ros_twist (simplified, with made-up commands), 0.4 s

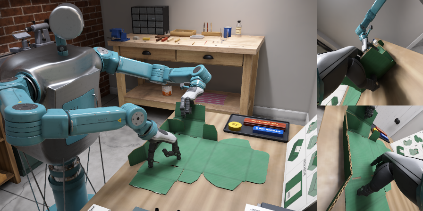R 584 -103 15, 0 0 -100, 66 75 0, 60, tips 15 -4 124, 15 99 125, 6 43 75. L 578 124 62, 9 -44 -89, 2 90 -44, 28, tips 16 -17 107, 16 -76 108, 6 -43 74. Base. Camera 921 -823 563, -40 82 -40, 90 43 -4

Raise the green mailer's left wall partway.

right_twist: {linear: {x: 0.000, y: 0.000, z: -0.001}, angular: {x: 0.00, y: -0.01, z: -0.01}}
right_gripper: {position: 0.064}
right_thumb: {thumb_x: 0.002, thumb_y: -0.002, thumb_z: 0.001}
right_index: {index_x: 0.000, index_y: 0.000, index_z: 0.000}
right_middle: {middle_x: 0.000, middle_y: 0.000, middle_z: 0.000}
left_twist: {linear: {x: 0.001, y: -0.074, z: 0.040}, angular: {x: 0.16, y: 0.00, z: 0.01}}
left_gripper: {position: 0.027}
left_thumb: {thumb_x: 0.000, thumb_y: 0.000, thumb_z: 0.000}
left_index: {index_x: 0.000, index_y: 0.000, index_z: 0.000}
left_middle: {middle_x: 0.000, middle_y: 0.000, middle_z: 0.000}
cmd_vel: {linear: {x: 0.000, y: 0.000}, angular: {z: 0.000}}
